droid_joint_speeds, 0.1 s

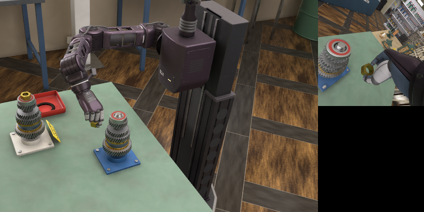R joints 95 6 -87 68 119 -69 -47, 487 139 222, 0 0 -100, -27 96 0, 16, tips 13 19 104, 12 58 105, 5 37 53, -9 35 47, -18 35 43. Torso joints 597. Base. Camera 846 1045 992, -46 -68 -58, -86 50 10

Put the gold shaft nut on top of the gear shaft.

[0.23, 0.12, -0.09, 0.48, 0.38, -0.14, -0.26, 0.99, 0.000, 0.000, 0.000, 0.000, 0.000, 0.000, 0.000, 0.000, 0.000, 0.000, 0.000, 0.000, 0.000, 0.000, 0.000, 0.002, 0.000, 0.000, 0.00]
